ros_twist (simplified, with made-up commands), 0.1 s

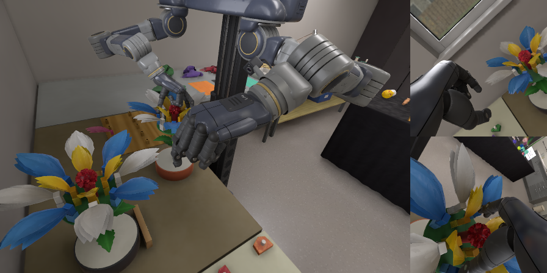R 282 44 280, 12 15 -98, -71 70 2, 96, tips 14 -12 123, 23 105 125, 6 105 126, -10 40 66, -21 39 59. L 522 379 405, 31 -15 -94, -84 41 -35, 19, tips 15 -23 125, 15 -71 126, 7 -44 75, -10 -40 66, -21 -39 59. Base. Camera 701 549 625, -63 -53 -57, -68 73 9

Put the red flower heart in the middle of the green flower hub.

right_twist: {linear: {x: 0.000, y: 0.003, z: 0.056}, angular: {x: -0.07, y: 0.05, z: 0.00}}
right_gripper: {position: 0.096}
right_thumb: {thumb_x: 0.000, thumb_y: 0.000, thumb_z: 0.000}
right_index: {index_x: 0.000, index_y: 0.000, index_z: 0.000}
right_middle: {middle_x: 0.000, middle_y: 0.000, middle_z: 0.000}
right_ring: {ring_x: 0.000, ring_y: 0.000, ring_z: 0.000}
right_little: {little_x: 0.000, little_y: 0.000, little_z: 0.000}
left_twist: {linear: {x: 0.000, y: 0.000, z: 0.000}, angular: {x: 0.00, y: 0.00, z: 0.00}}
left_gripper: {position: 0.019}
left_thumb: {thumb_x: 0.000, thumb_y: 0.000, thumb_z: 0.000}
left_index: {index_x: 0.000, index_y: 0.000, index_z: 0.000}
left_middle: {middle_x: 0.000, middle_y: 0.000, middle_z: 0.000}
left_ring: {ring_x: 0.000, ring_y: 0.000, ring_z: 0.000}
left_little: {little_x: 0.000, little_y: 0.000, little_z: 0.000}
cmd_vel: {linear: {x: 0.000, y: 0.000}, angular: {z: 0.00}}
